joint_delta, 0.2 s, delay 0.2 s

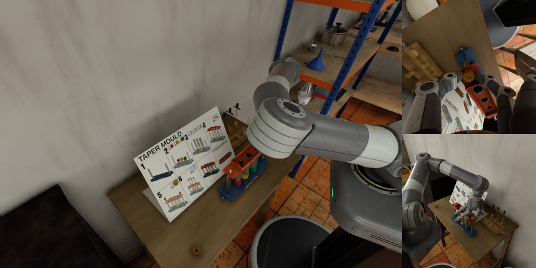R joints -38 71 -91 131 41 104 106, 395 -155 185, -2 13 -99, -64 76 11, 27, tips 0 -26 176, 30 125 157, 0 24 178, -30 125 157. Torso joints 818. Base. Camera 380 552 822, 30 -65 -69, -91 -41 -1

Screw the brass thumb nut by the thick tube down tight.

R502508498500499512526479t500516495i500496503m500476491r500496503 B500500500
